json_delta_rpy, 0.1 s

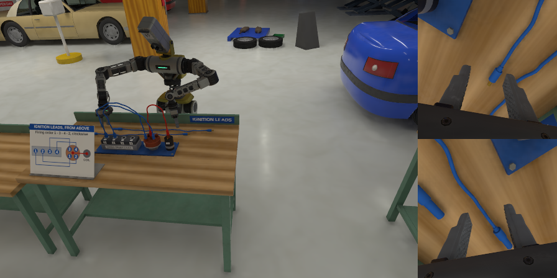R 536 -289 96, 18 -8 -98, 98 -10 19, 44. L 430 222 101, 9 16 -98, -88 -45 -15, 45. Base. Camera 1846 969 1013, -78 -29 -55, -31 95 -6

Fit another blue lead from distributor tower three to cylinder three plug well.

{"right": {"position": {"x": 0.0, "y": -8.9, "z": -2.1}, "rotation": {"roll": -3.4, "pitch": 1.1, "yaw": 1.7}}, "left": {"position": {"x": -3.1, "y": -2.0, "z": -3.8}, "rotation": {"roll": 2.6, "pitch": 2.4, "yaw": -1.3}}}
